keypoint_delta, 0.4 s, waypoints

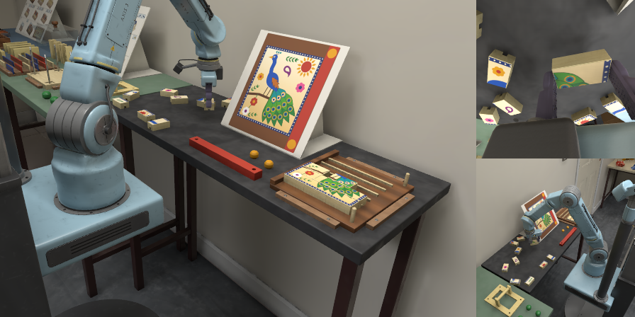R -76 382 1184, 1 100 0, 10 0 -100, 55. Base. Camera 443, 2 45 90, 100 -4 0

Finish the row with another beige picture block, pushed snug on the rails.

R573479358490500487510499511
